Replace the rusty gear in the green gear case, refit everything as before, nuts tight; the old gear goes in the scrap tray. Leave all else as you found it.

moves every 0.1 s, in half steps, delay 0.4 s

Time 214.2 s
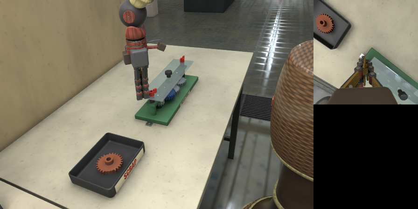C534 R480613439500600500475500597000e548464424

R562494515500506500500
R564494507500506500500
R562496505
R550498488500506500500
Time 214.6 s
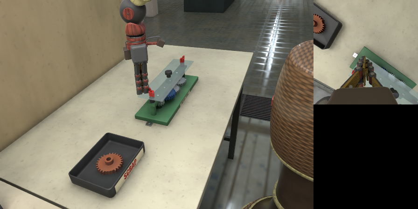C534 R481613449500600499479501598000e549464430

R533498458500506500500
R510498435500506498500
R478496428502506498500
R455496444500506500500
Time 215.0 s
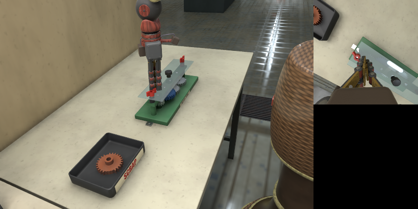C534 R493613451500600499482501598000e555460431

R437496470500506502500
R434496503498506502500
R437496530498506500500
R452496551498506500500
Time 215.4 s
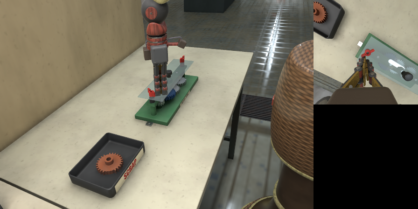C534 R496613441500600500487500599000e555458425

R478496567500506502500
R512496560500506502500
R541494539502506502500
R558496516502506500500
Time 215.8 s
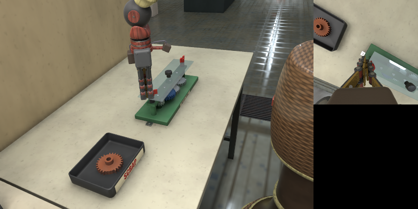C534 R483613439501600500491500600000e549463425

R565496503502506500500
R564496499500504500500
R562498497500504500500
R547498481500506500500
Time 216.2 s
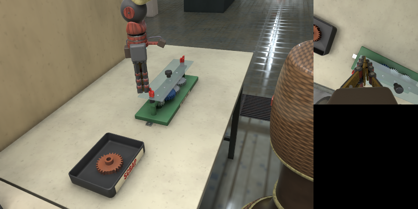C534 R482613451500600499495501600000e549464431

R526498452500506500500
R497496434500506500500
R467496434500506498500
R444496454498506498500
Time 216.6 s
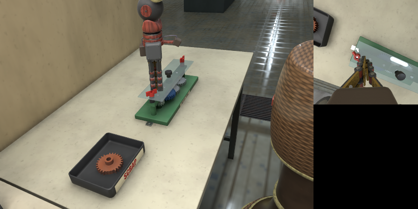C534 R494613451499600500499500600000e555459431

R433496480498506500500
R434496513498506502500
R443496539500506502500
R463496560500506502500
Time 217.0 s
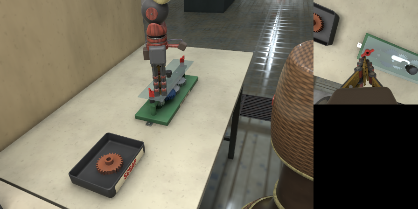C534 R495613440500600500504500600000e555458425

R492496570500506502500
R522496560500506502500
R546494534502506502500
R560496506502506500500
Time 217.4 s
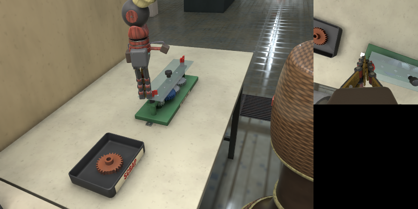C534 R482613440501600500508500600000e549464425

R563496493502506500500
R562498488500504500500
R560498486500506500500
R545496473500506500500
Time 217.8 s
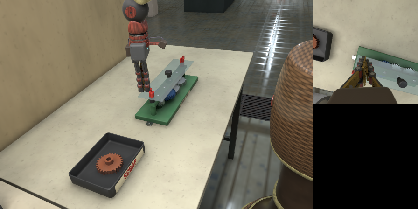C534 R483613452500600499512501599000e550464431

R521496449500506498500
R487496436500506498500
R455496442500506500500
R438496465498506500500
